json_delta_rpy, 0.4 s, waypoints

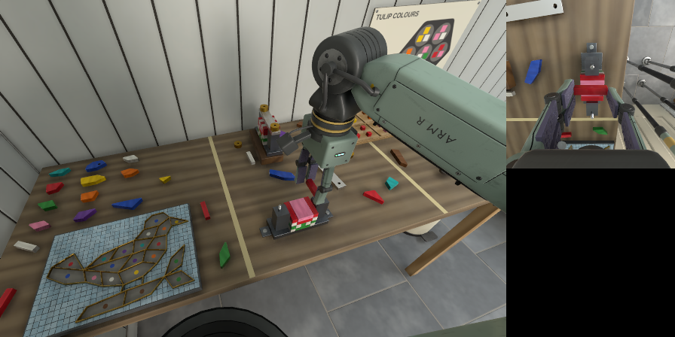R 490 -233 129, 0 0 -100, -100 1 0, 49. Base. Camera 233 -25 487, 67 -21 -71, -30 -95 0

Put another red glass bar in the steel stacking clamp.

{"arm": {"position": {"x": -3.3, "y": -2.0, "z": -1.0}, "rotation": {"roll": 0.0, "pitch": 0.3, "yaw": 0.7}, "grip": 0.36}, "base": {"forward": -0.1, "left": -0.1, "turn_left": 0.0}}
